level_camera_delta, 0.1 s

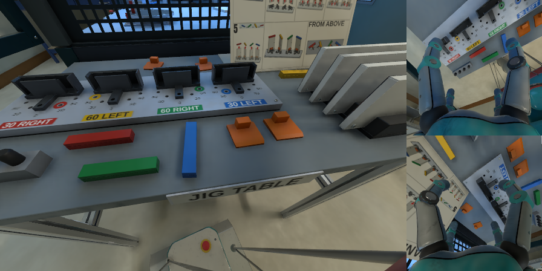R 159 -37 415, -6 100 -6, -94 -7 -33, 108, tips 0 -61 123, 61 0 123, 0 61 123, -61 0 123. L -182 -125 248, 0 100 0, 93 0 36, 126, tips 0 73 123, 73 0 123, 0 -73 123, -73 0 123. Base. Head -21 48. Camera 204, 0 75 66, 100 0 0

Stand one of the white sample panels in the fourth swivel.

R543513492487507514485t500506500i489500500m500489500r511500500 L500500500500500500500 B500500500
